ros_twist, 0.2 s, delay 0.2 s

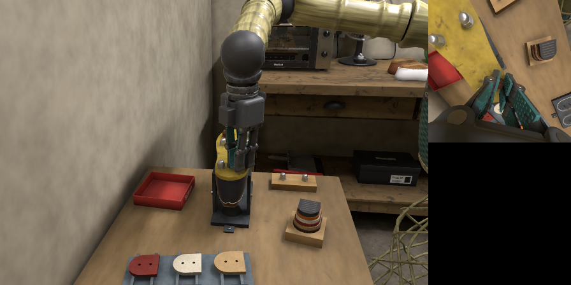R 627 221 170, 0 0 -100, -73 68 0, 11. Camera 547 927 535, 18 -89 -41, -98 -19 -2

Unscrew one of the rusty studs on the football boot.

twist: {linear: {x: 0.000, y: 0.000, z: 0.000}, angular: {x: -0.01, y: 0.02, z: 1.91}}
gripper: {position: 0.000}
